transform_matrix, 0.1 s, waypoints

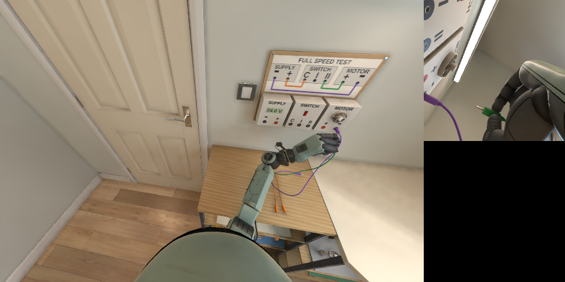R 522 -506 279, -5 -100 -6, -10 -5 99, 0, tips 22 43 128, 25 67 130, 8 54 76, -14 52 67. Base. Camera 111 2 705, 71 1 -70, 2 -100 0
matrix: 0.993 -0.102 -0.050 0.522 -0.056 -0.052 -0.997 -0.506 0.099 0.993 -0.058 0.279; gripper: 0.000; thumb: 0.022 0.043 0.128; index: 0.025 0.067 0.130; middle: 0.008 0.054 0.076; ring: -0.014 0.052 0.067
base: 0.000 0.000 0.000

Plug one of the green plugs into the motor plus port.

matrix: 0.993 -0.102 -0.062 0.547 -0.067 -0.051 -0.996 -0.511 0.098 0.994 -0.058 0.279; thumb: 0.024 0.051 0.124; index: 0.026 0.060 0.126
